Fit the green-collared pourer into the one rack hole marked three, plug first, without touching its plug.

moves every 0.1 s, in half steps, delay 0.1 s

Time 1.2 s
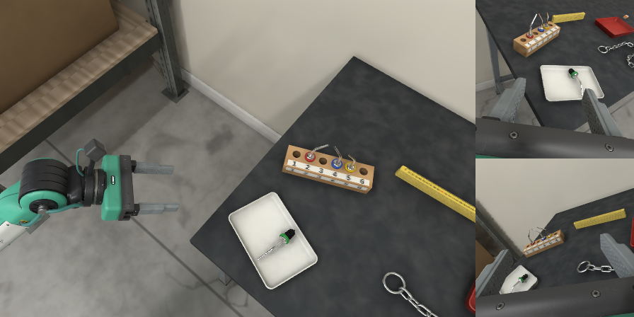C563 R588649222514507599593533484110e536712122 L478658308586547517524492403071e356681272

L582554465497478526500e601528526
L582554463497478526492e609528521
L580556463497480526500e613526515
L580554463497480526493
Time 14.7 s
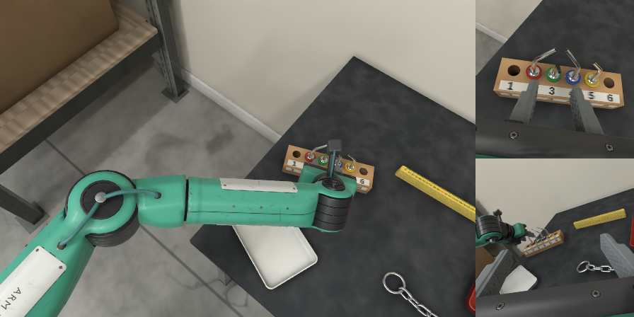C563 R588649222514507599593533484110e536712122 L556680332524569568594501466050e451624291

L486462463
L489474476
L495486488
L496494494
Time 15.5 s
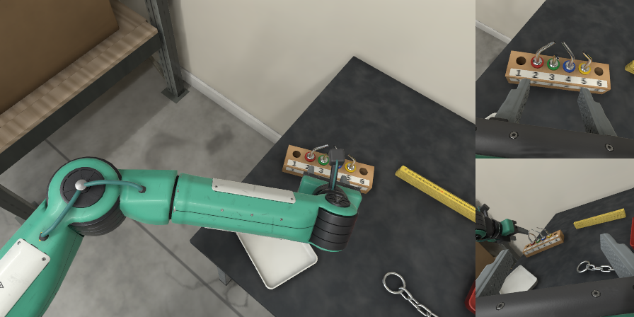C563 R588649222514507599593533484110e536712122 L553671324524569568594501466060e447619293

hold
hold
hold
hold
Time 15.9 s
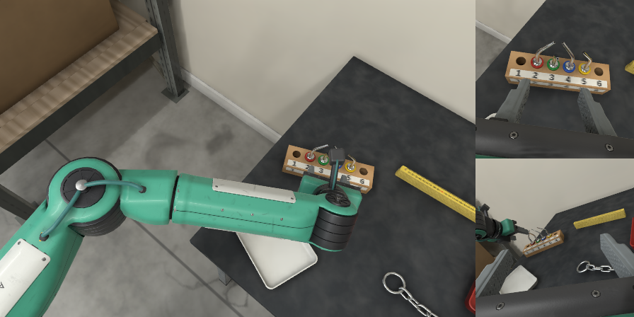C563 R588649222514507599593533484110e536712122 L553671324524569568594501466060e448619293

hold
hold
hold
hold
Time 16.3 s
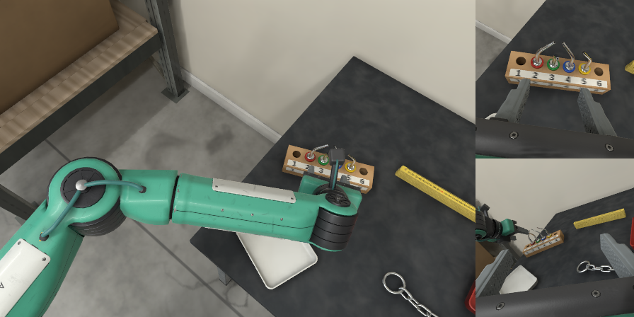C563 R588649222514507599593533484110e536712122 L553671324524569568594501466060e448619293

done
